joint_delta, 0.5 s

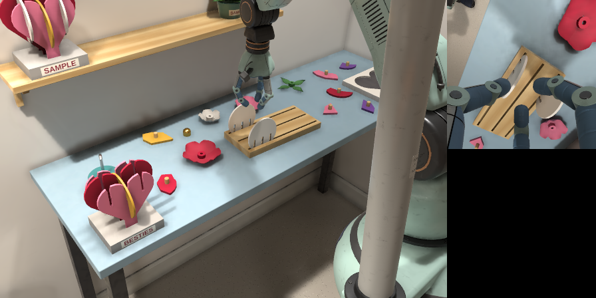R joints 9 29 100 1 45 -8, 488 -81 942, -1 0 -100, 100 -4 -1, 30, tips 0 -23 146, 20 12 146, -20 12 146. Torso joints 286. Base. Camera -262 655 1545, 62 -52 -59, -64 -77 1

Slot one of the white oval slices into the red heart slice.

R542559490510448478499t500500500i500500500m500500500
